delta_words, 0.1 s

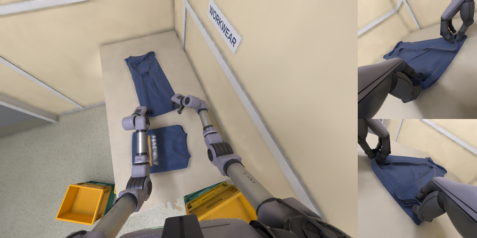R -28 785 411, -11 99 3, -66 -10 74, 2, tips 15 44 121, 21 59 125, 5 63 125, -12 57 123, -30 56 109. L -224 785 334, 8 99 10, -5 10 -99, 0, tips 16 -47 120, 22 -61 126, 5 -62 125, -12 -57 122, -30 -57 110. Base. Camera 802, 0 93 36, 100 0 0

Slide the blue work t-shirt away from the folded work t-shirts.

R right 2 up 1 near 3 tipnear 1 close 2t506534479i498475488m500488495r500498499l500501500 L right 1 up 1 near 3 tipnear 1 tipright 1t505470481i498527488m500511495r500501500l500500500
